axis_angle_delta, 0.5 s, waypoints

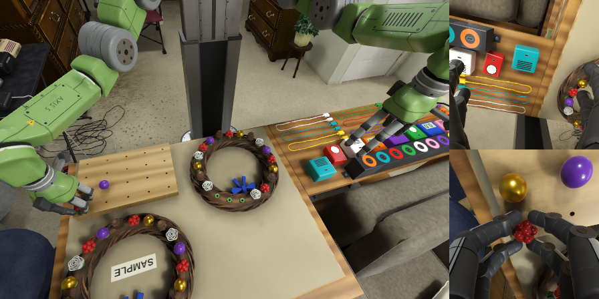R 530 -550 63, 0 0 -100, 22 97 0, 5, tips 19 -9 147, 18 12 147, -18 10 147, -18 -10 146. L 644 226 257, 0 1 -100, 19 -98 -1, 126, tips 18 74 147, 18 -74 147, -18 -74 147, -18 74 147. Base. Camera 833 -258 627, -54 22 -81, 30 95 6

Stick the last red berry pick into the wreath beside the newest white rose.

right position: 0.4 1.4 7.3; rotation: -0.61 -0.78 0.09 0.1; gripper: 0.0; thumb: -0.1 0.5 -0.3; index: 0.0 -0.7 -0.3; middle: 0.0 -0.8 -0.4; ring: 0.0 0.7 -0.3
left position: 0.0 0.0 0.0; rotation: -1.00 -0.02 0.02 0.1
base: 0.0 0.0 0.0
